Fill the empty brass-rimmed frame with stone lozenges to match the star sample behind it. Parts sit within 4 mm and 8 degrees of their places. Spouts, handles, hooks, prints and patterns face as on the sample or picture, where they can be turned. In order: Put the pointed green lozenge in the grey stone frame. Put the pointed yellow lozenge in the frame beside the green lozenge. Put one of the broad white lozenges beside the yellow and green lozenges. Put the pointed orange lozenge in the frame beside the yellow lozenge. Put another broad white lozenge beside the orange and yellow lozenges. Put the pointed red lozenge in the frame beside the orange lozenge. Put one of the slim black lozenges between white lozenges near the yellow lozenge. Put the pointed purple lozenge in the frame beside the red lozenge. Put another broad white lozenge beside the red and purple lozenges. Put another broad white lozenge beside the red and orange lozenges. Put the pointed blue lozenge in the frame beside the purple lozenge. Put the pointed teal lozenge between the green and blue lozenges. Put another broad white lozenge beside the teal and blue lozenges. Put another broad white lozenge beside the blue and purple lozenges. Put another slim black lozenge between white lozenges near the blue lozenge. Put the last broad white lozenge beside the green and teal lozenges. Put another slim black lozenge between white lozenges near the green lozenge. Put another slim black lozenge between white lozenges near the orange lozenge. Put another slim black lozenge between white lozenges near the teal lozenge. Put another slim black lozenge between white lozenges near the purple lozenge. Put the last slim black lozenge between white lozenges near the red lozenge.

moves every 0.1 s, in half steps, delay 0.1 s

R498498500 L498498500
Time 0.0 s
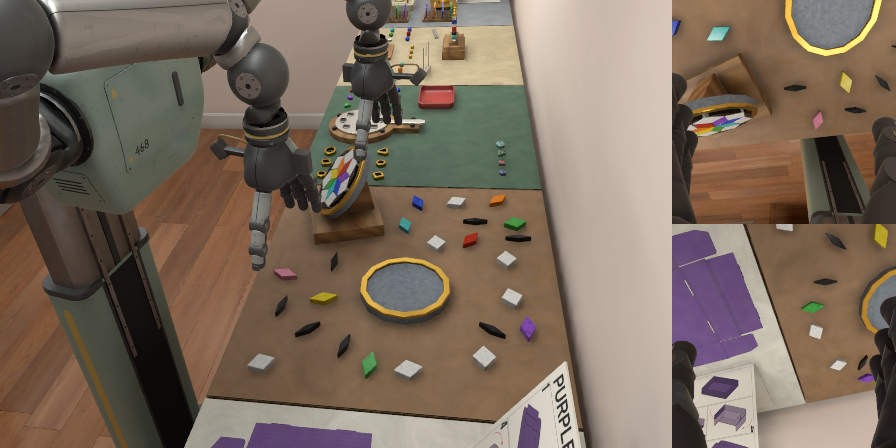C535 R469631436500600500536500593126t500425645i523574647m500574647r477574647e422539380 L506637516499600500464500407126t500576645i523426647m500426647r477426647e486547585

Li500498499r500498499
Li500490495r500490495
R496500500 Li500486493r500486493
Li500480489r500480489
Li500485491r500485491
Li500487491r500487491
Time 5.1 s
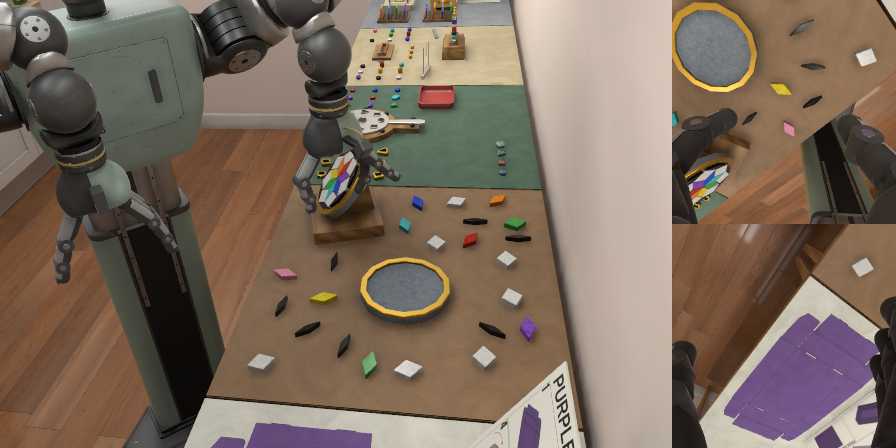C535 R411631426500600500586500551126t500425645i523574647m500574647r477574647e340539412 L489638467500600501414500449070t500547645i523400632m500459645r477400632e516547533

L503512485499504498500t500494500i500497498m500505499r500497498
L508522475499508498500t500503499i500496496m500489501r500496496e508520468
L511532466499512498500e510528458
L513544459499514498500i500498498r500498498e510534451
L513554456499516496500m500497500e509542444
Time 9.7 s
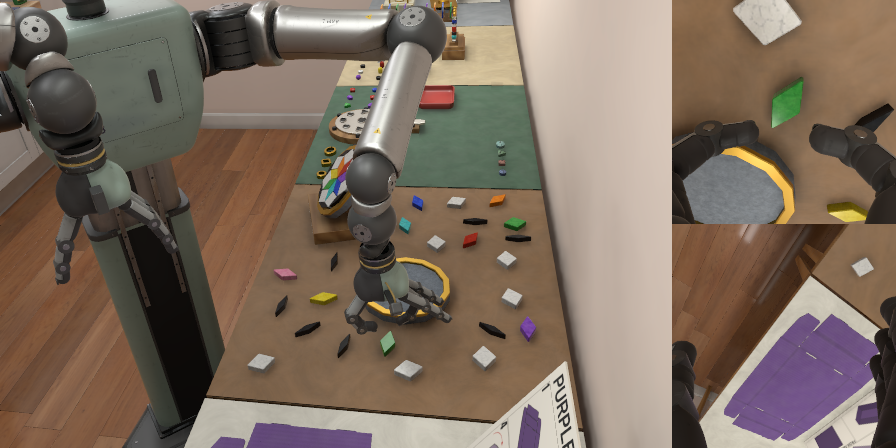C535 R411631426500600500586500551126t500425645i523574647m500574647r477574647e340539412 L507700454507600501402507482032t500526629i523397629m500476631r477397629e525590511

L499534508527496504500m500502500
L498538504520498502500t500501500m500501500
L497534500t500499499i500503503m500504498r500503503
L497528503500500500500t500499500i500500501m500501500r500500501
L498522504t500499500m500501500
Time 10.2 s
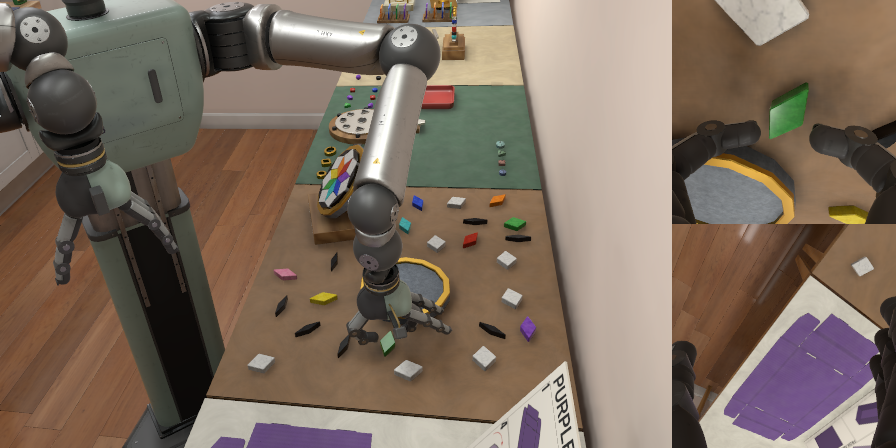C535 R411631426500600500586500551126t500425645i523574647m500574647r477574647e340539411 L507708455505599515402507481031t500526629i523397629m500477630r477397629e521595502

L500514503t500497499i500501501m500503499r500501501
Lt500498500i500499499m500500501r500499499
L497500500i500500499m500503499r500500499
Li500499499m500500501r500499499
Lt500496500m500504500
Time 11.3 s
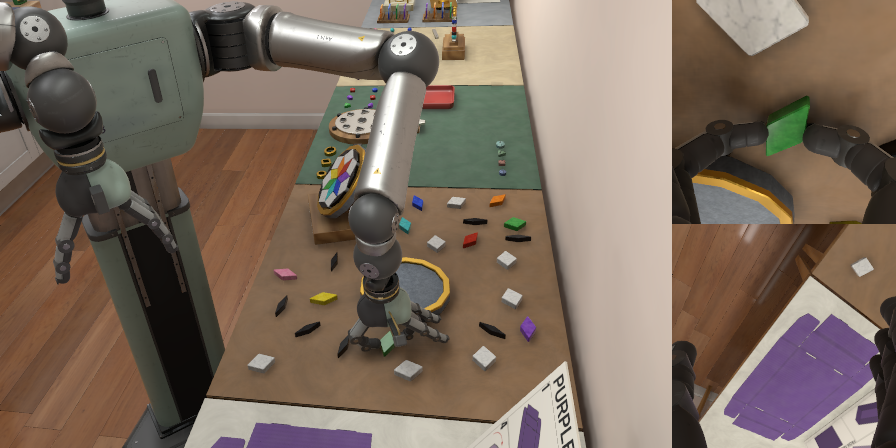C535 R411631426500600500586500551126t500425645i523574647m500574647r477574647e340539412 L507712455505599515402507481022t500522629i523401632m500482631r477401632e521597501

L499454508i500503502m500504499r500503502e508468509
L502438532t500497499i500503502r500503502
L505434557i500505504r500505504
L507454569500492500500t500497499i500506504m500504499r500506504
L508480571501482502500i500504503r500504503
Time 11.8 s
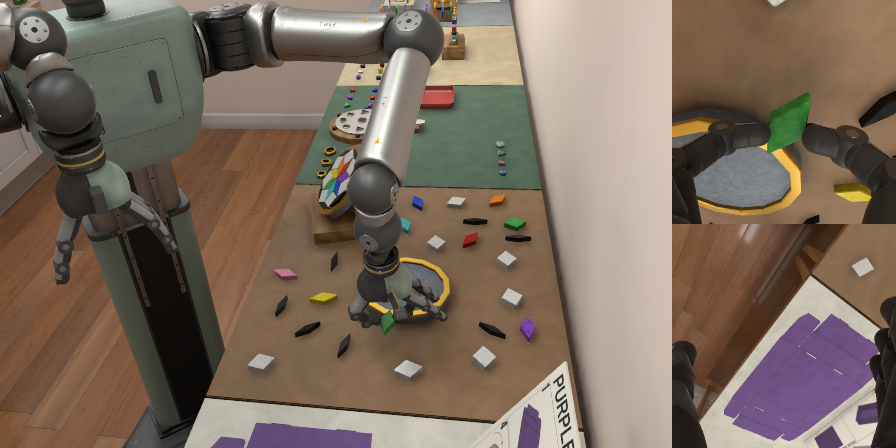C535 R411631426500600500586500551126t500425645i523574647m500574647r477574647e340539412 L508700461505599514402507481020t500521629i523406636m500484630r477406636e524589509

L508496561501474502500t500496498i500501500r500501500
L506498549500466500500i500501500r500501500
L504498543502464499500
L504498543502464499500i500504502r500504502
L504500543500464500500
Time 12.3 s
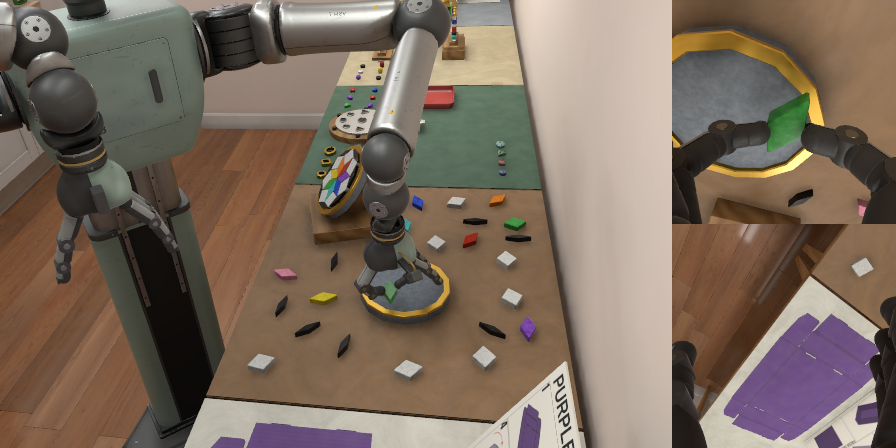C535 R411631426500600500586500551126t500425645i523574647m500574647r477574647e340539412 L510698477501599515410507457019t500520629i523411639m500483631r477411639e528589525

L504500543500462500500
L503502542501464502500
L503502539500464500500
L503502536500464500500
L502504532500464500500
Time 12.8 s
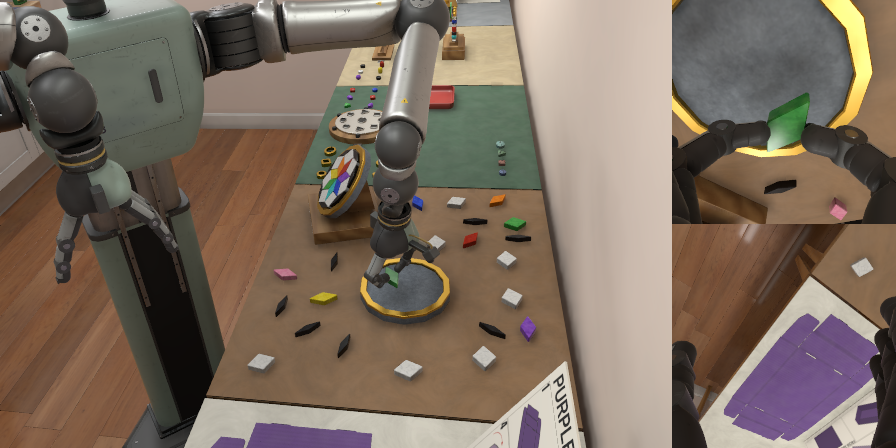C535 R411631427500600500586500551126t500425645i523574647m500574647r477574647e340539412 L511699488495599514430507429019t500520629i523414640m500483631r477414640e530591539

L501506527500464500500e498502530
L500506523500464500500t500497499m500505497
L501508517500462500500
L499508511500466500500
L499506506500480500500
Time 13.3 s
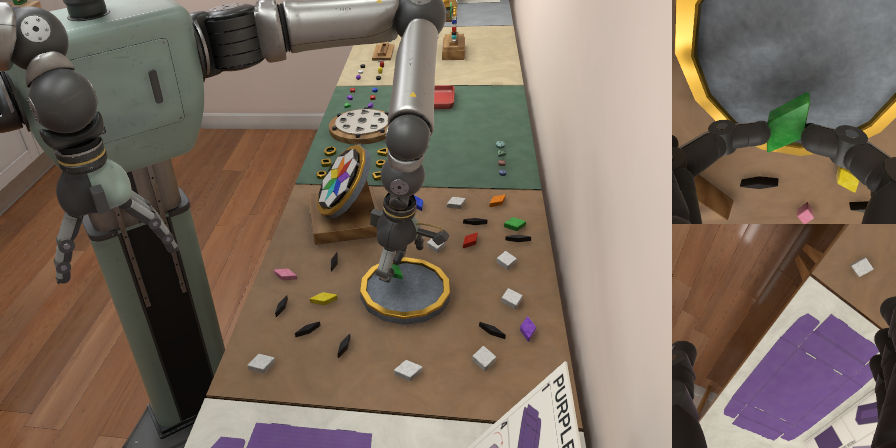C535 R411631426500600500586500551126t500425645i523574647m500574647r477574647e340539412 L512701495490599512459507409019t500521629i523414640m500484631r477414640e529593548

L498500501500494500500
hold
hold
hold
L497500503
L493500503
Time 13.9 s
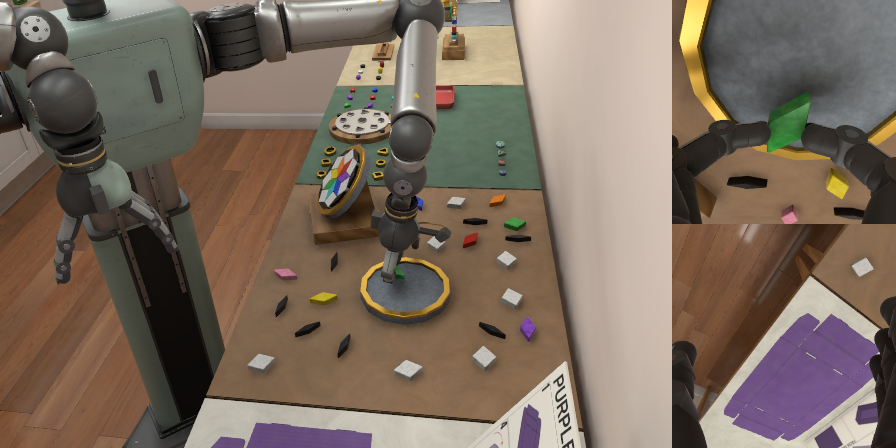C535 R411631426500600500586500551126t500425645i523574647m500574647r477574647e340539412 L512702495489599511467507406019t500521629i523414640m500484631r477414640e529594549

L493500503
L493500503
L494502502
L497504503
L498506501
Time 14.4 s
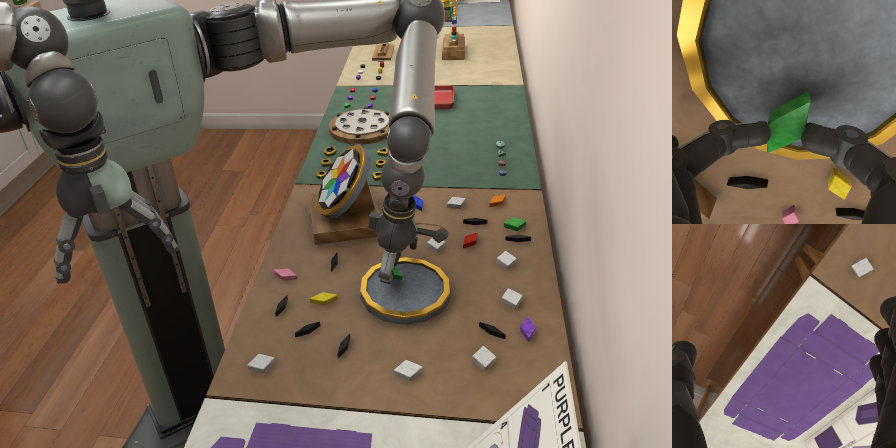C535 R411631426500600500586500551126t500425645i523574647m500574647r477574647e340539412 L511702496489599511467507406019t500521629i523414640m500484631r477414640e529594550

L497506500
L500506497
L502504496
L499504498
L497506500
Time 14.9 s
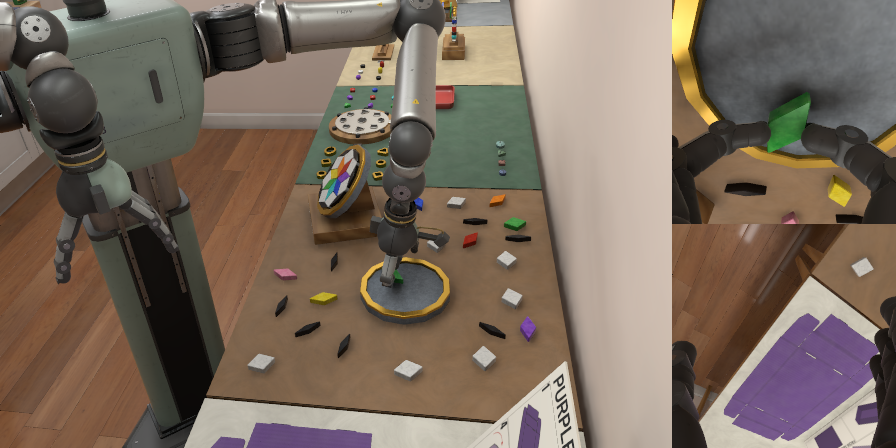C535 R411631426500600500586500551126t500425645i523574647m500574647r477574647e340539412 L512705495489599511467507406019t500521629i523414640m500484631r477414640e529595548

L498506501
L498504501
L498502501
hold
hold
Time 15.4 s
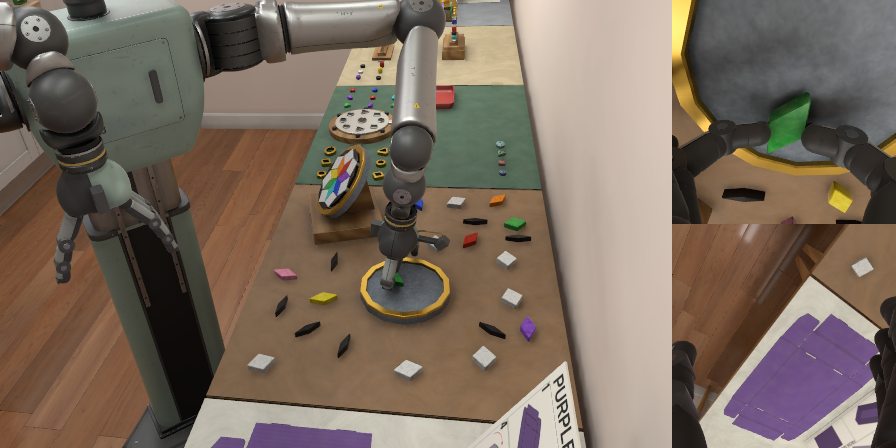C535 R411631426500600500586500551126t500425645i523574647m500574647r477574647e340539412 L512706495489599511467507406019t500521629i523414640m500484631r477414640e529595548

Lt500498499m500502499
Lt500500499m500501500
Lt500501500m500499500
hold
Lt500502500m500498500
Lt500502500i500492495m500496500r500492495
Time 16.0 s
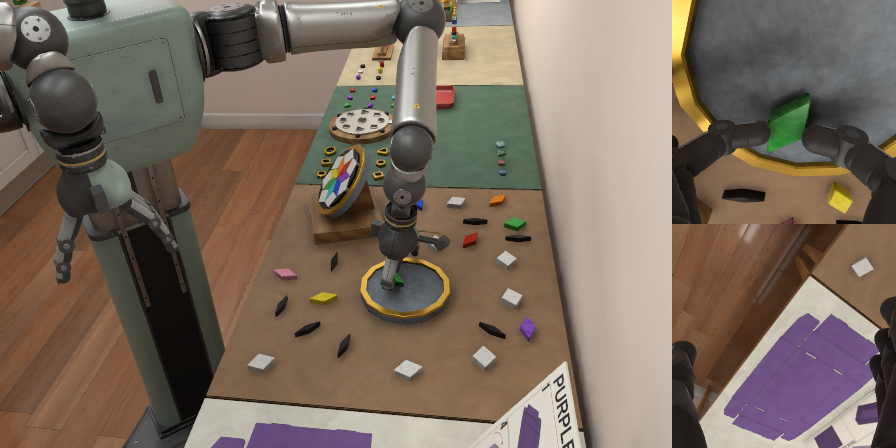C535 R411631426500600500586500551126t500425645i523574647m500574647r477574647e340539412 L512706495489599511467507406021t500521629i523414640m500483631r477414640e529595548

Lt500501500i500490493r500490493
Li500489493r500489493
Li500492494r500491494
Li500493495r500493495
L496494501
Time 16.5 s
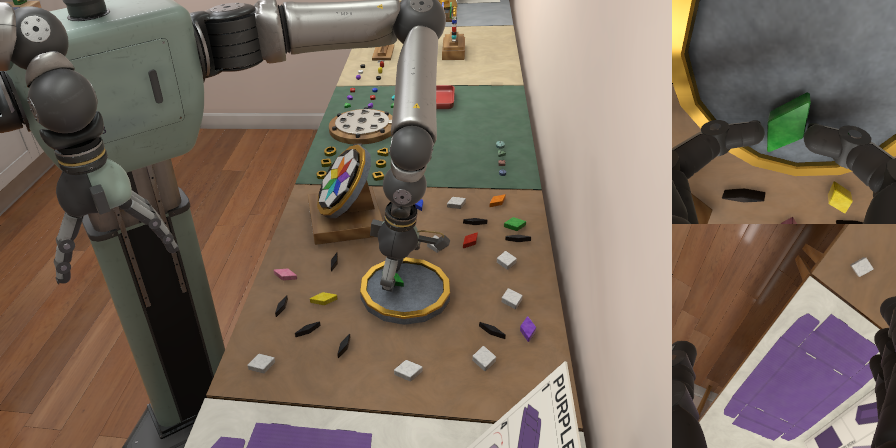C535 R411631426500600500586500551126t500425645i523574647m500574647r477574647e340539412 L512706495489599511467507406025t500523629i523401632m500479631r477400632e529595548

L496486501r500498498
L492478499499500498500t500503500i500499499m500497500
L479474496499500496500
L455476492501500492500
L429484488502500490500e504492451
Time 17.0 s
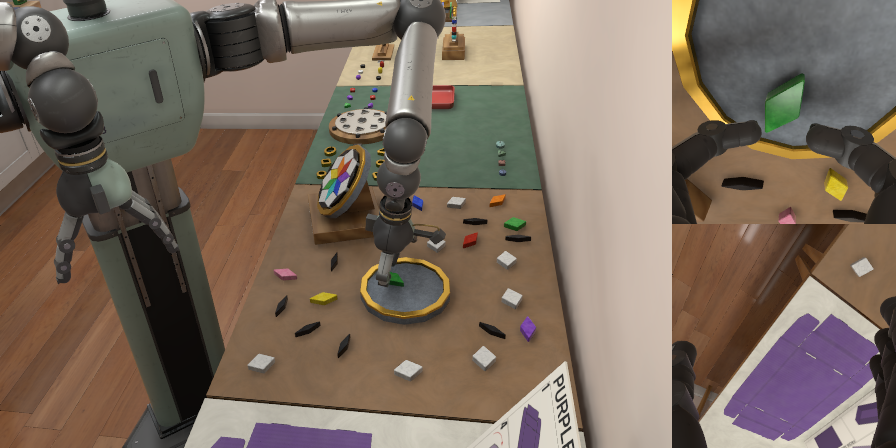C535 R411631427500600500586500551126t500425645i523574647m500574647r477574647e340539412 L509702495491599511467507406030t500524629i523398629m500477631r477398629e529594549

L414492482502500493500e503496431
L404498479502502493500e500502410
L405504481501502492500e492508401
L409506483501500492500e486512396
L426512488501500492500e482514404
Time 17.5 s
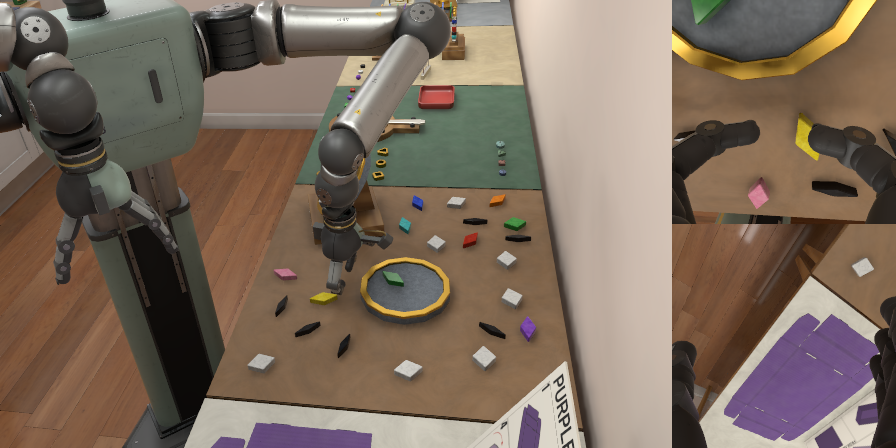C535 R411631426500600500586500551126t500425645i523574647m500574647r477574647e340539412 L486701489500599512467512406031t500525629i523398629m500476631r477398629e529594529

L447522491501500492500
L469520494501500494500
L486510498
hold
hold
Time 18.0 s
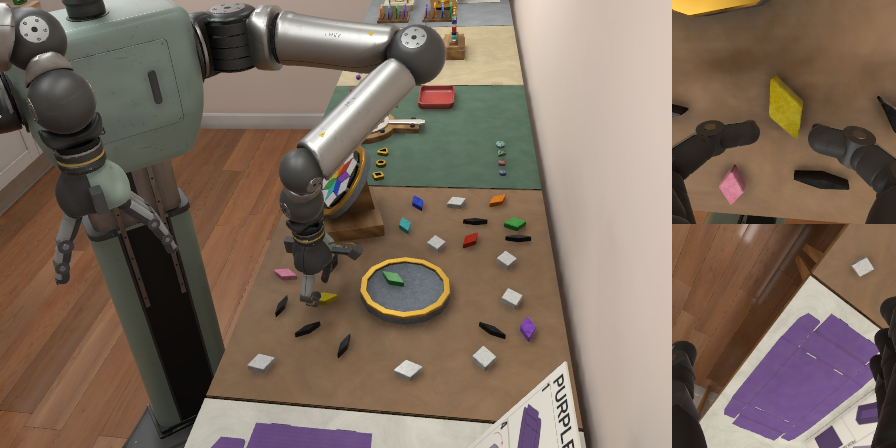C535 R411631426500600500586500551126t500425645i523574647m500574647r477574647e340539412 L476705487505599513468514406031t500525629i523398629m500476631r477398629e525598511

hold
hold
hold
L500498500
hold
hold
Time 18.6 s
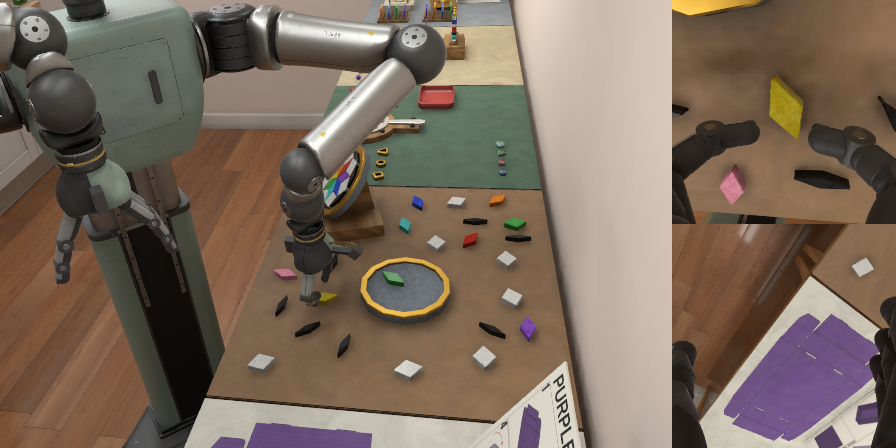C535 R411631426500600500586500551126t500425645i523574647m500574647r477574647e340539412 L476705487505599513468514406031t500525629i523398629m500476631r477398629e525598512

hold
L500512503t500498500m500502500
L501526504502500499500
L499528506
L500522503
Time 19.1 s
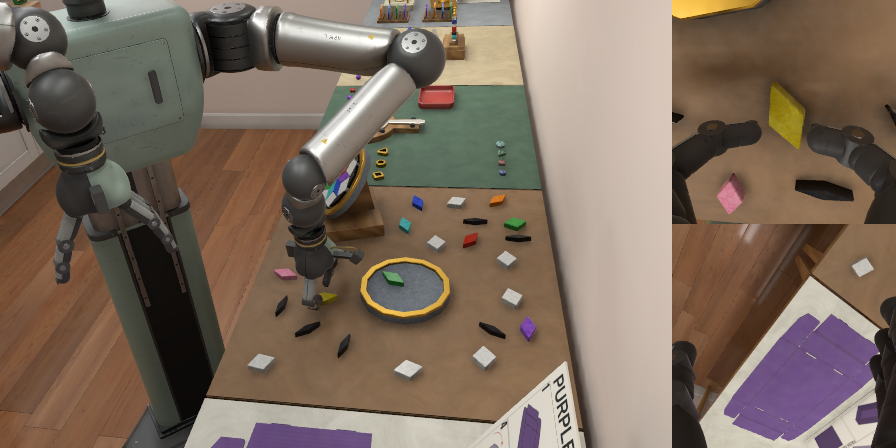C535 R411631426500600500586500551126t500425645i523574647m500574647r477574647e340539412 L477709488505599514468515406028t500524629i523398629m500478631r477398629e525600511

L498514501
hold
L498500501
Lm500502500
Lt500496500m500505500
Lm500505500
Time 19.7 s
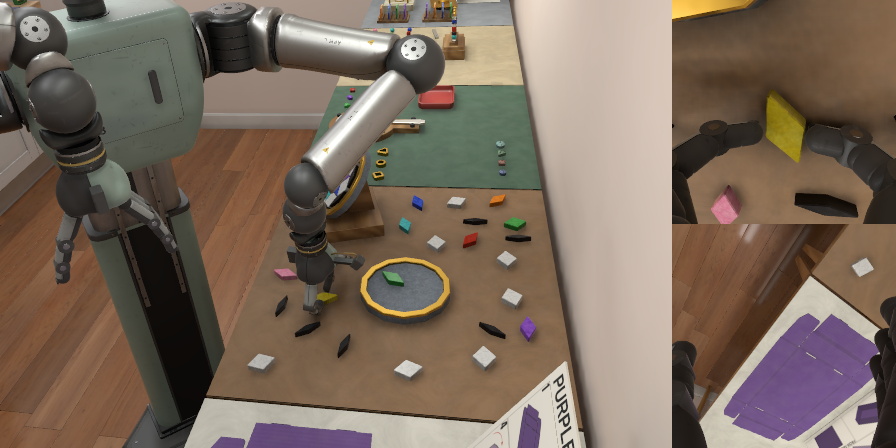C535 R411631426500600500586500551126t500425645i523574647m500574647r477574647e340539412 L477712488505599514468515407027t500523629i523398629m500479631r477398629e525602511

Lt500496500m500505500
Lt500501499m500501499
Lt500499499i500502502m500504498r500502502
L498498501i500506505r500506505
L498484501498492501500t500497499m500505498
L498470501498482501500i500506505r500506505
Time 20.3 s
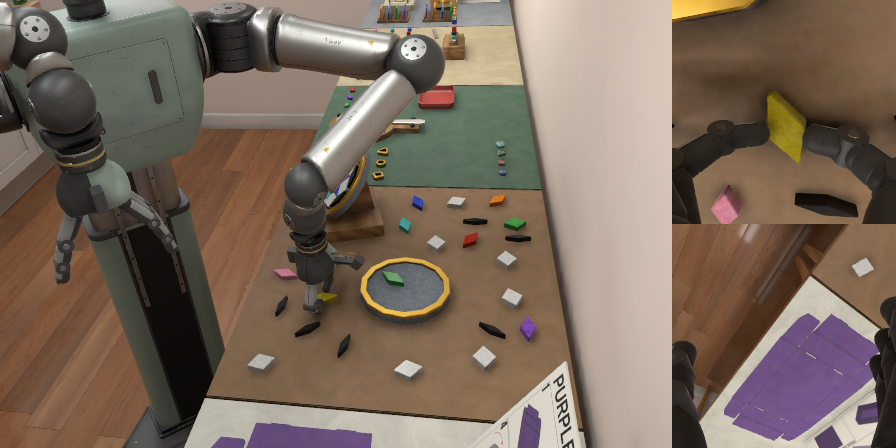C535 R411631426500600500586500551126t500425645i523574647m500574647r477574647e340539412 L477711488505599514469515406021t500522629i523401632m500483630r477401632e525602511

L504462502498474501500i500506505r500506505
L512458506497466500500i500506504r500506504
L525458508497464500500i500503502r500503502
L537462511498464501500
L546474512500462500500i500503502r500503501
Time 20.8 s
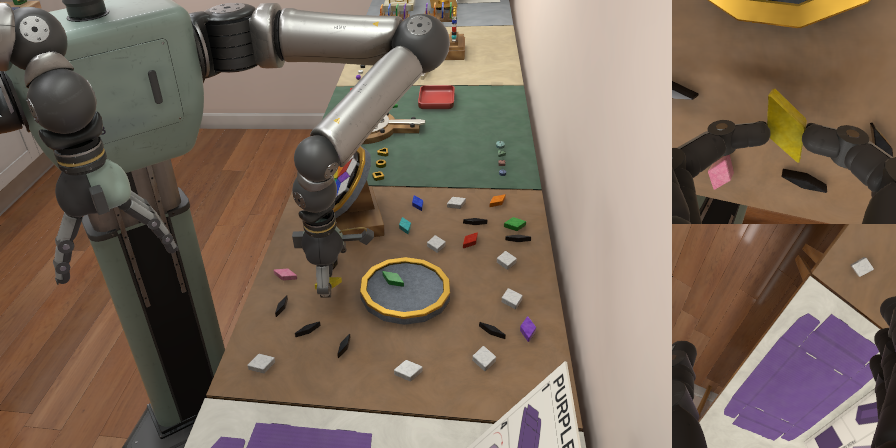C535 R411631426500600500586500551126t500425645i523574647m500574647r477574647e340539412 L481701489501599512496512401020t500521629i523408638m500483630r477408638e528596521

L552486514499462498500
L555494515497462500500r500504502e507492566
L554496516497464500500e503492564
L554498516499464498500
L552498514499462498500
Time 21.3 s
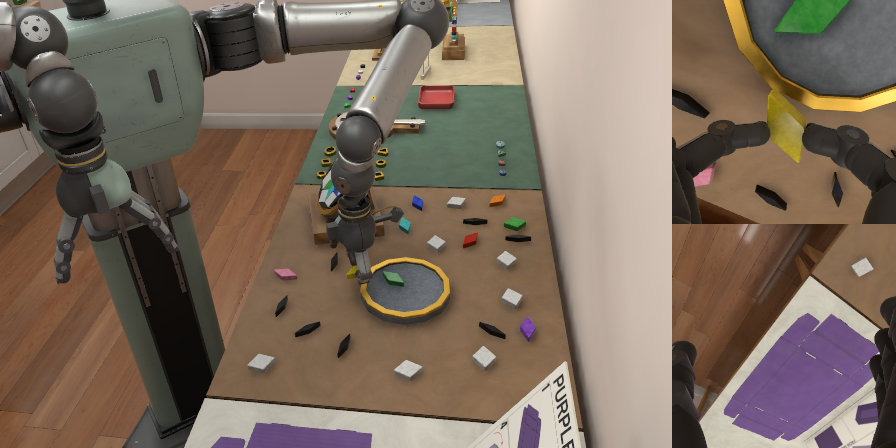C535 R411631426500600500586500551126t500425645i523574647m500574647r477574647e340539412 L495698493497599510531511406020t500521629i523411640m500483630r477412640e530593539

L554498513499462498500
L554500513497464497500
L550502514497464497500
L545504515499462498500
L540504512499462498500
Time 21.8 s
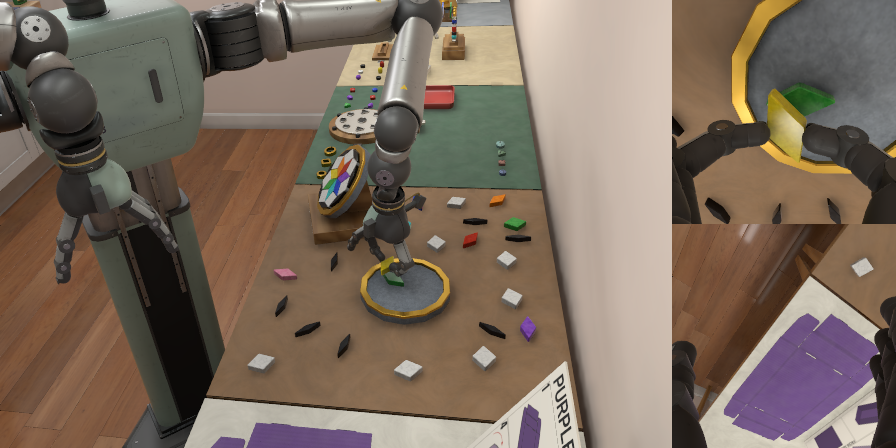C535 R411631426500600500586500551126t500425645i523574647m500574647r477574647e340539412 L510699496495600507562509422020t500521629i523411640m500483630r477413640e529594553

L533506509497464497500
L523510507497464497500
L514512504499466498500
L505506503499478498500
hold
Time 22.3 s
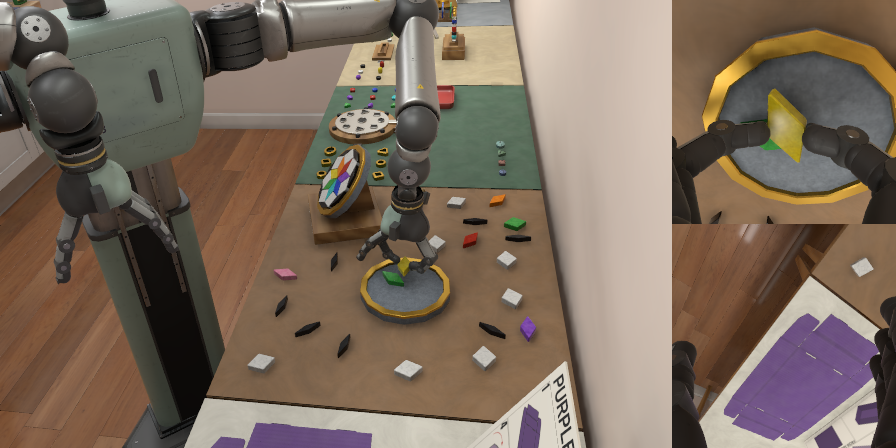C535 R411631426500600500586500551126t500425645i523574647m500574647r477574647e340539411 L517702498494600504584507447020t500521629i523411640m500483630r477413640e527596559

L497498500
hold
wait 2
L496498501
hold
hold
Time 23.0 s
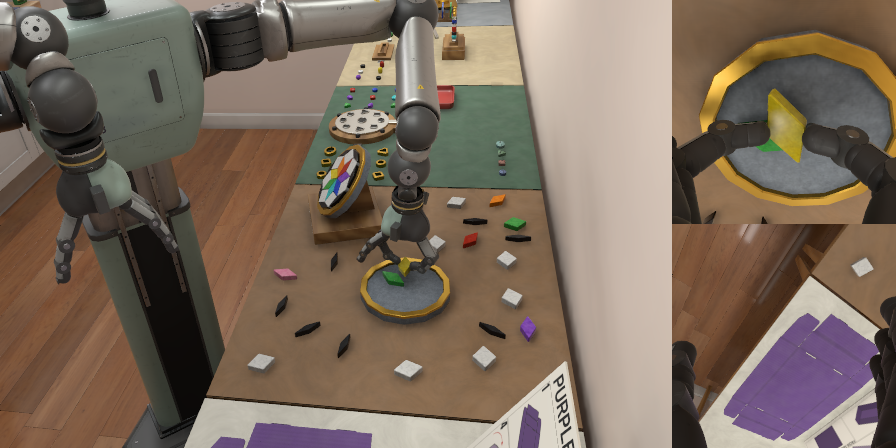C535 R411631426500600500586500551126t500425645i523574647m500574647r477574647e340539412 L517702498495600504585506448020t500521629i523411640m500483630r477413640e527596560

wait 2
L497500500500498500500
L497504500
L497504500498498501500
L497506503
L497506503500498500500
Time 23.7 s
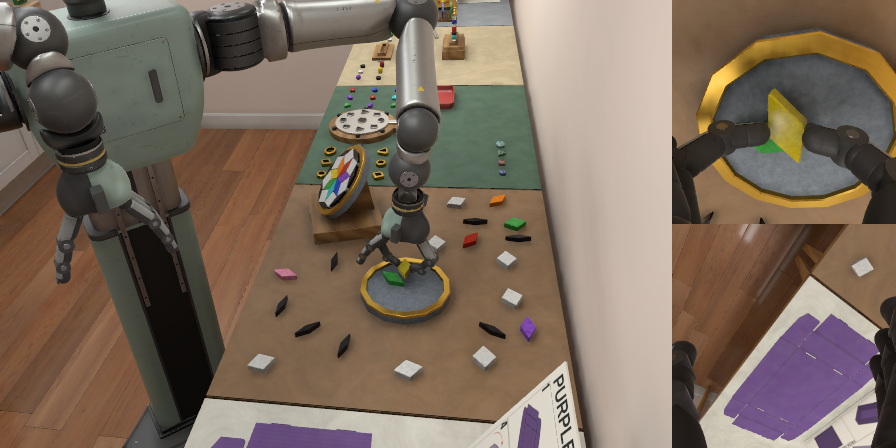C535 R411631426500600500586500551126t500425645i523574647m500574647r477574647e340539412 L517703498494600503586507449020t500521629i523411640m500483630r477413640e527596559

L497506500
L496506495
L496504495
L499504498
L498504501
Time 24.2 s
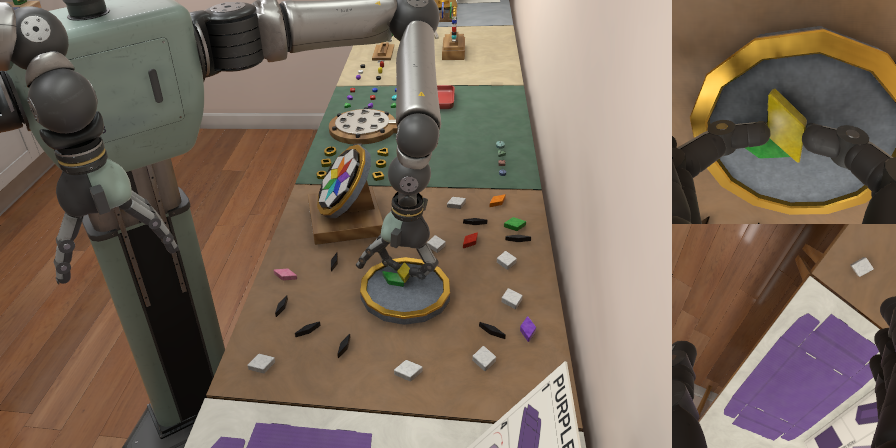C535 R411631426500600500586500551126t500425645i523574647m500574647r477574647e340539412 L517706497494600503586507449020t500521629i523411640m500483630r477413640e528597558

L497504503
hold
L497500500
hold
hold
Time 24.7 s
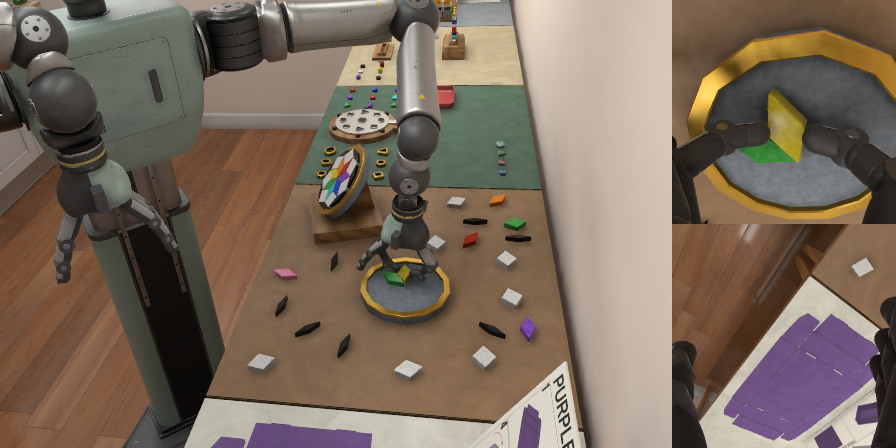C535 R411631426500600500586500551126t500425645i523574647m500574647r477574647e340539412 L517707497494600503586507449020t500521629i523411640m500483630r477413640e528597558

hold
Lt500498499m500502499
Lt500499500m500501500
Lt500501500m500499500
hold
Lt500502500m500498500
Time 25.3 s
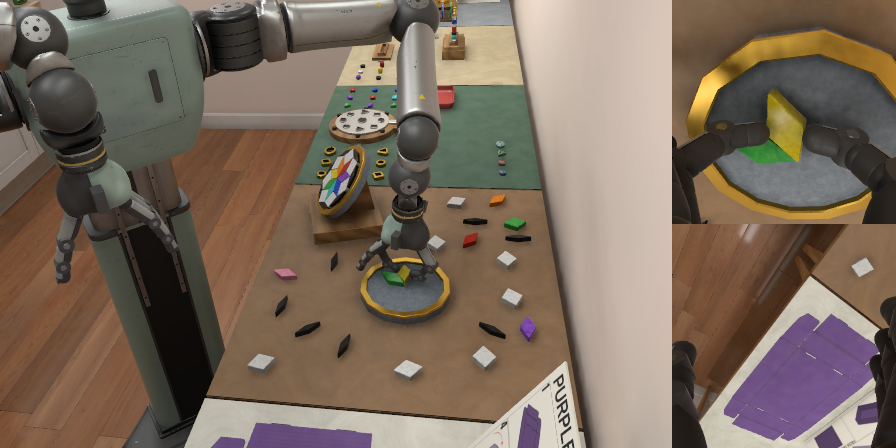C535 R411631426500600500586500551126t500425645i523574647m500574647r477574647e340539412 L517707497494600503586507449021t500522629i523411640m500483631r477413640e528597557

Lt500502500m500498500
Lt500501500i500494496m500497500r500494496
Li500491493r500490494
L498494501t500499500i500490492r500490493
L498486501i500492493r500491493
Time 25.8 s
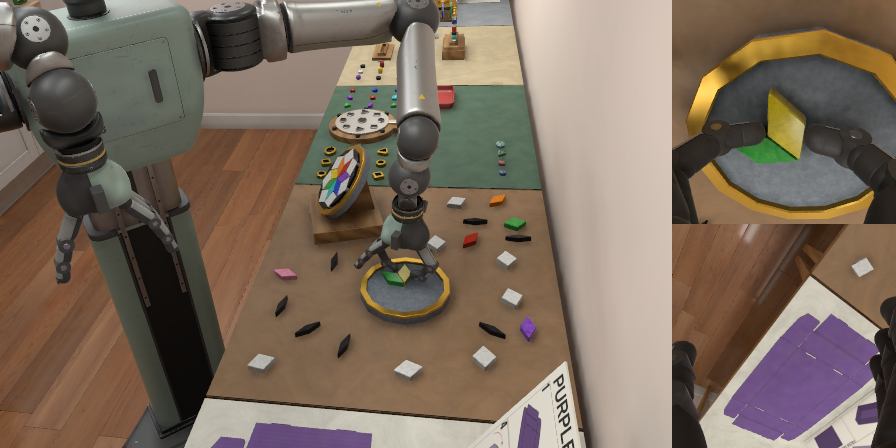C535 R411631426500600500586500551126t500425645i523574647m500574647r477574647e340539412 L517707497494600503586507449026t500523629i523405636m500480631r477405635e528597557

L501478494500502500500t500502500i500494495m500497500e502490493
L508474481500506500500t500506500i500496497m500494500r500493494e505486481
L520476458500508500500m500494500
L533486435500508500500r500496496
L541492421500508500500
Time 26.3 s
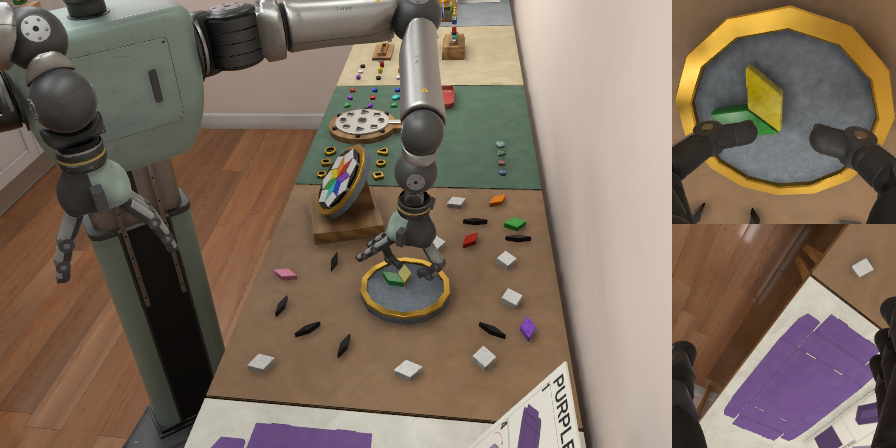C535 R411631427500600500586500551126t500425645i523574647m500574647r477574647e340539411 L521702491494600503584507446035t500527629i523397629m500474631r477398630e528595554

L545496413502510499500
L545496413502510499500r500499499e502494401
L545498413500510500500e492496401
L545498413499510498500e489502403
L545498413499510498500e484506400
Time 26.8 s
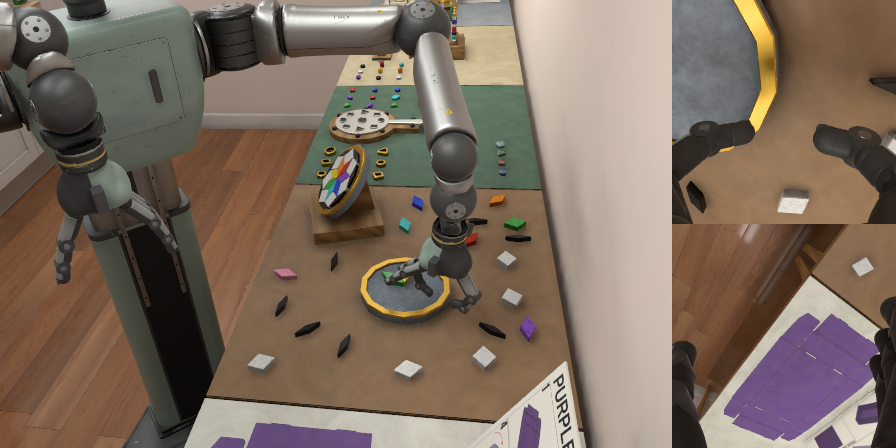C535 R411631426500600500586500551126t500425645i523574647m500574647r477574647e340539412 L534701467494600505578508438038t500529629i523398629m500473631r477397629e529593530

L543500417499508498500e477508401
L543504419499508498500e467510398
L536514433499510498500e463520409
L524522450499510498500
L513518474499506498500
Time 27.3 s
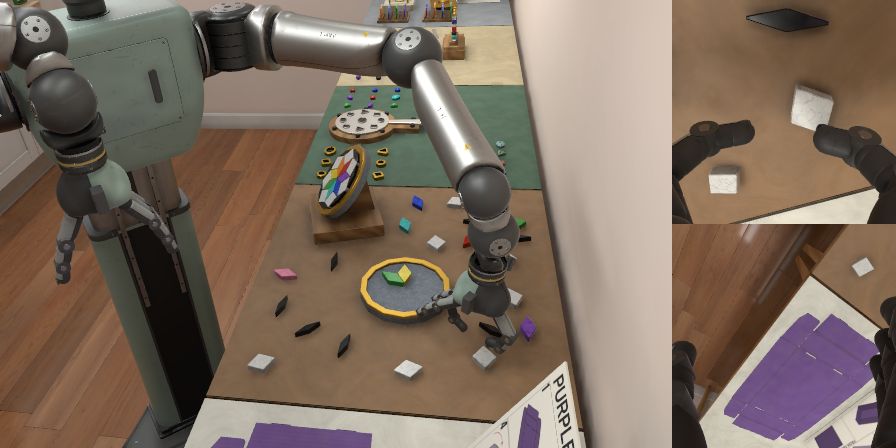C535 R411631426500600500586500551126t500425645i523574647m500574647r477574647e340539412 L546704446494600505572508431038t500529629i523398629m500473631r477397629e522596504

L504506492
hold
hold
hold
hold
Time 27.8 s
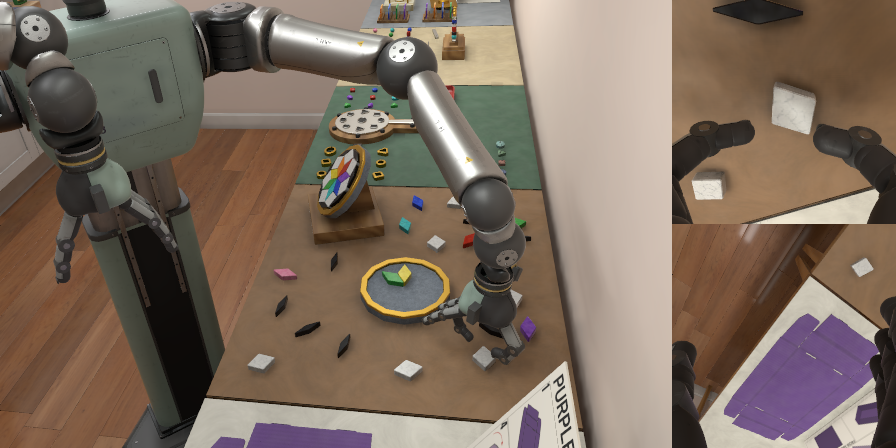C535 R411631427500600500586500551126t500425645i523574647m500574647r477574647e340539412 L547706444495600505571507430038t500529629i523398629m500473631r477397629e520599499

L500512500502502499500t500498500m500502500
L502524499i500501501m500503499r500501501
L502526499i500500499m500501500r500500501
L501520502t500498500i500501500m500502499r500501501
L498512504t500499500i500499499m500500501r500501500
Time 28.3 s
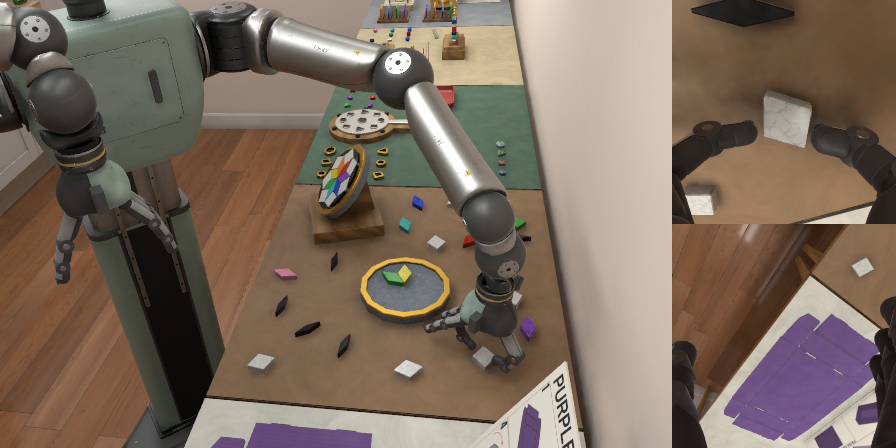C535 R411631426500600500586500551126t500425645i523574647m500574647r477574647e340539412 L548711443495600505571507430034t500527629i523399630m500475630r477397629e518602496

L497504503m500500501r500500499
Lm500500501r500498498
Lr500498498
Lt500499500m500502499r500496497
Lt500495500m500506499
hold
Lm500505500
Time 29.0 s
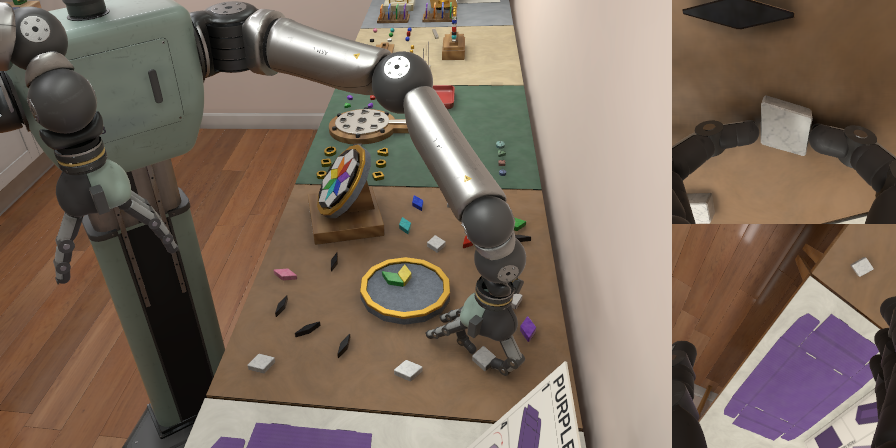C535 R411631426500600500586500551126t500425645i523574647m500574647r477574647e340539412 L548712443495600505571507430031t500525629i523397629m500477631r477401632e517603496

Lt500500499i500501501m500502499r500498498
Lt500499499i500506505m500504498r500501501
L497496503500502500500t500499498r500504503
L497480503500508500500t500497498i500506505m500505498r500504503
L495458507499514498500t500497499i500506505r500504503
L486442521499524498500i500506505r500505504
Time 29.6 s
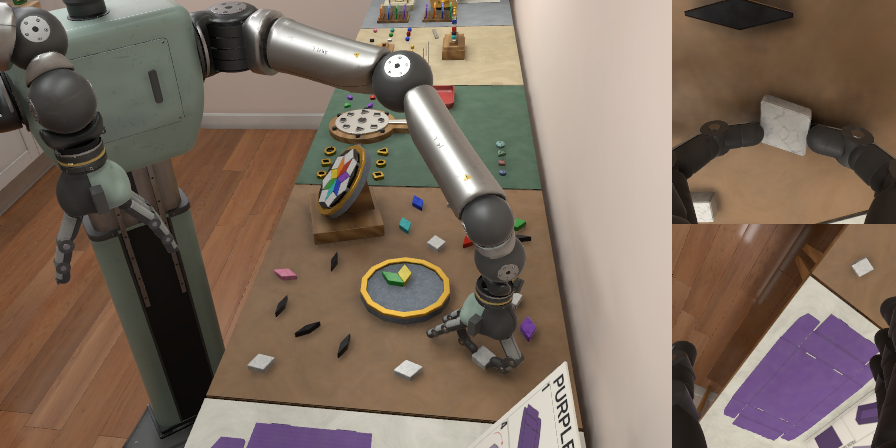C535 R411631426500600500586500551126t500425645i523574647m500574647r477574647e340539412 L548711443495600506569507428027t500524629i523403633m500479630r477403634e518602496

L474438541497532500500i500505504r500506504
L465454562497534500500i500502501r500504503
L455476575499534498500i500499499
L450490581499534498500r500502501
L450496581499534498500
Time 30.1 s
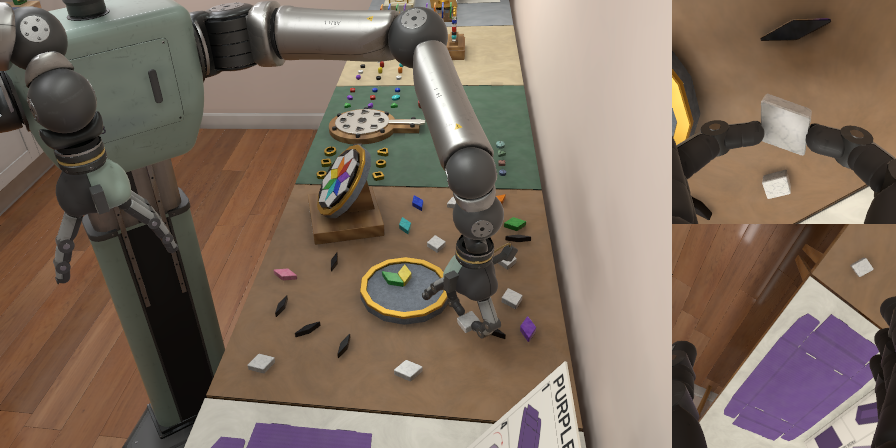C535 R411631427500600500586500551126t500425645i523574647m500574647r477574647e340539412 L541699455498600504546505412027t500524629i523410639m500479630r477409638e526590515

L450498581500534500500
L448498582498534501500r500502501
L449498584498534501500
L449498584500534500500
L450498581500534500500
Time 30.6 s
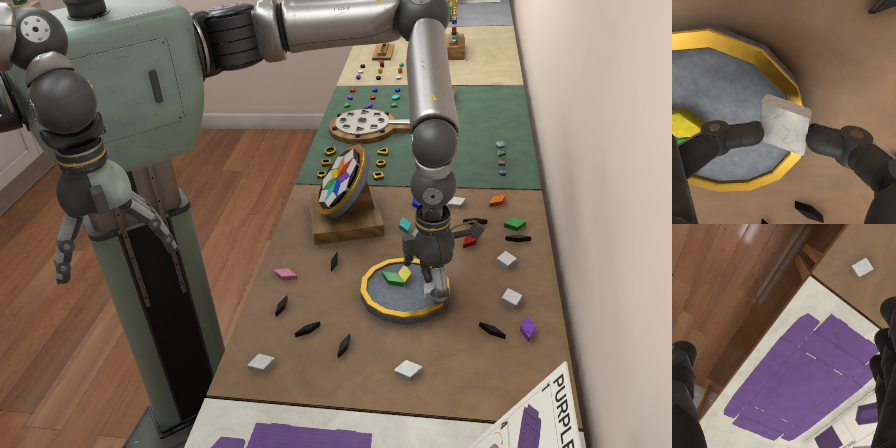C535 R411631426500600500586500551126t500425645i523574647m500574647r477574647e340539412 L527699478500600503515503401027t500524629i523410639m500479630r477412640e530589539

L450500581497536500500
L453504576497534500500e488524581
L457508571498534501500e486524572
L468514553500534500500
L478516536500532500500
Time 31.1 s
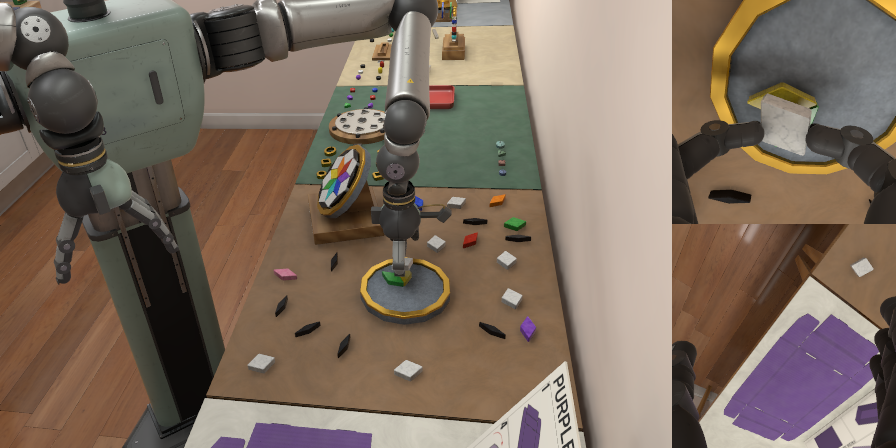C535 R411631427500600500586500551126t500425645i523574647m500574647r477574647e339540412 L515700499500600501483501402027t500524629i523410639m500479630r477412640e527594562

L487512518501520502500
hold
hold
hold
hold
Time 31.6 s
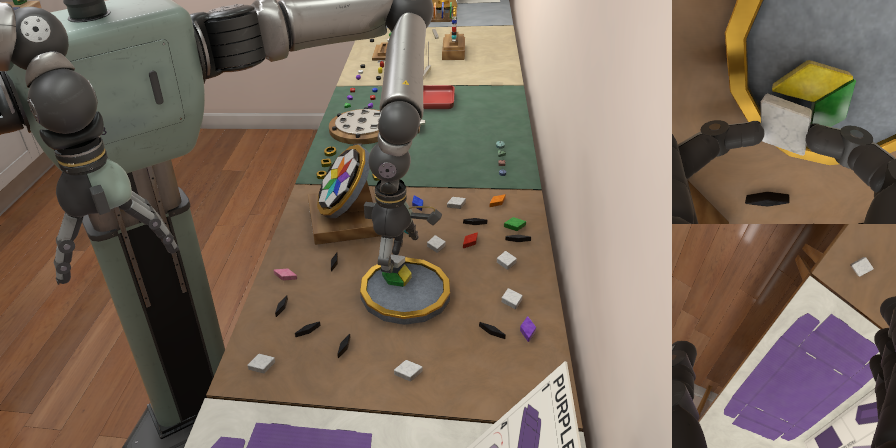C535 R411631426500600500586500551126t500425645i523574647m500574647r477574647e340539412 L512702503500600501467501405027t500524629i523410639m500479630r477412640e526595566

L497500500497498500500
L496504501
L496508501499498498500
L497508500
L499506498
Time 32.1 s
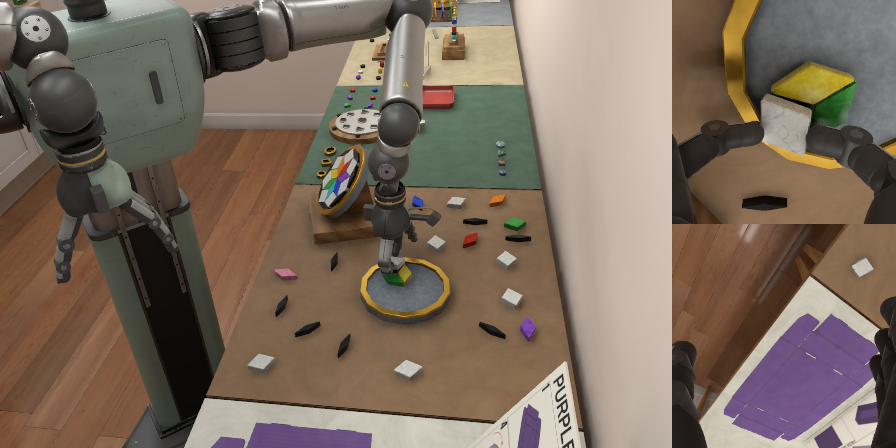C535 R411631427500600500586500551126t500425645i523574647m500574647r477574647e340539412 L512704503500600499469500405027t500524629i523410639m500479630r477412640e526596566

L497504497
L497504500e499506496
L498504501e499508498
L498502501
L497500500
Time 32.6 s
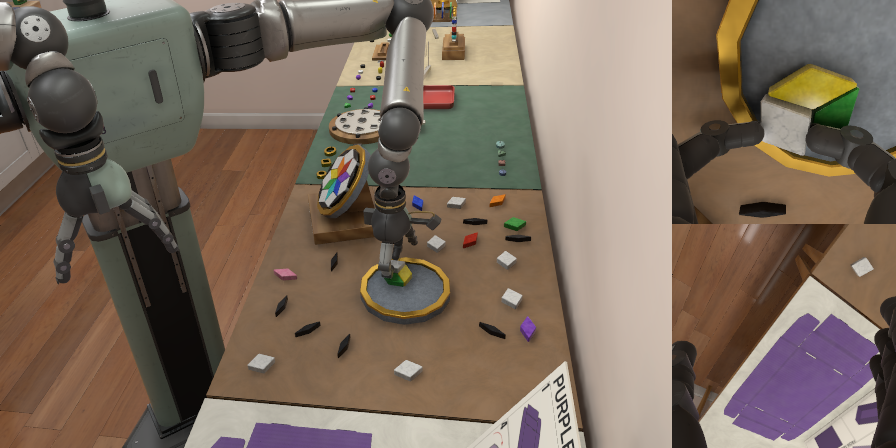C535 R411631426500600500586500551126t500425645i523574647m500574647r477574647e340539412 L512706503500600500469500405027t500524629i523410639m500479630r477412640e526597565

hold
hold
Lt500498499i500497498m500503499
Lt500499500i500499499m500501500
Lt500501500i500500501m500499500
hold
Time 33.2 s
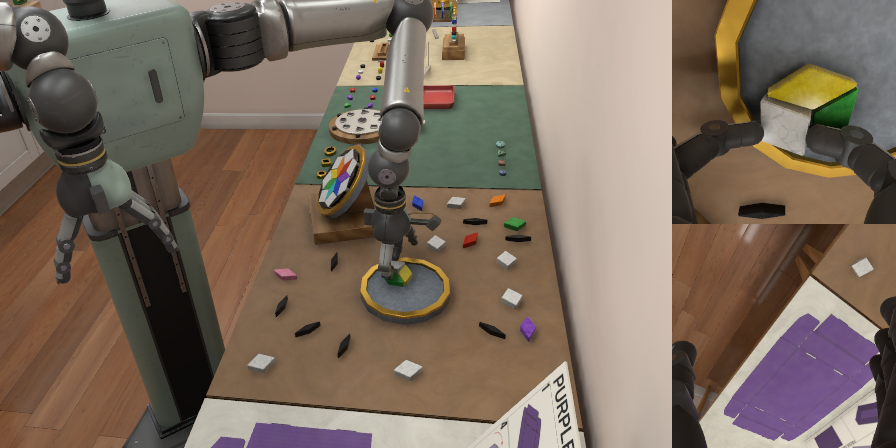C535 R411631426500600500586500551126t500425645i523574647m500574647r477574647e340539412 L512706503501600500469500405027t500524629i523409639m500479631r477412640e526597565

Lt500502500m500499500
Li500497497m500498500r500495497
Li500494495m500498500r500490493
Li500495496r500489492
Li500488491r500491493
